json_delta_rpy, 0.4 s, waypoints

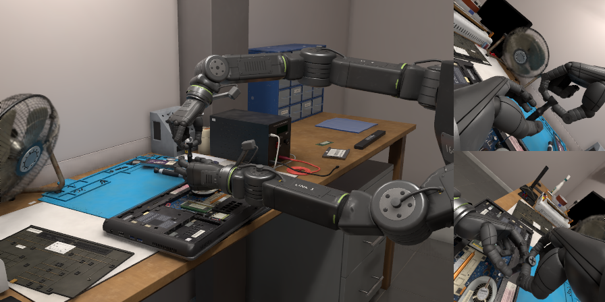R 666 -244 134, 2 5 -100, 74 68 4, 3, tips 17 28 89, 15 48 91, 5 38 53, -9 36 47, -18 35 43. L 662 -235 110, 23 -97 0, -97 -23 0, 23, tips 13 -22 105, 20 -57 106, 5 -57 105, -8 -34 55, -18 -33 50. Camera 730 846 450, -14 -95 -28, -99 14 0

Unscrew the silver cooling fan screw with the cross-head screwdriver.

{"right": {"position": {"x": 1.1, "y": 1.3, "z": -5.2}, "rotation": {"roll": 0.0, "pitch": 0.1, "yaw": 19.2}, "grip": 0.00, "thumb": {"thumb_x": -1.2, "thumb_y": 13.0, "thumb_z": -5.5}, "index": {"index_x": 2.6, "index_y": -12.9, "index_z": -6.7}, "middle": {"middle_x": 0.0, "middle_y": 0.0, "middle_z": -0.1}, "ring": {"ring_x": -0.3, "ring_y": -0.6, "ring_z": -0.4}, "little": {"little_x": 0.6, "little_y": -0.7, "little_z": 0.6}}, "left": {"position": {"x": 0.8, "y": -0.2, "z": -0.7}, "grip": 0.29, "thumb": {"thumb_x": -0.1, "thumb_y": -0.1, "thumb_z": 0.0}, "index": {"index_x": 0.0, "index_y": 0.8, "index_z": 0.0}, "middle": {"middle_x": 0.0, "middle_y": 0.7, "middle_z": 0.0}, "ring": {"ring_x": -0.1, "ring_y": -0.7, "ring_z": -0.4}, "little": {"little_x": 0.2, "little_y": 0.0, "little_z": 0.1}}}
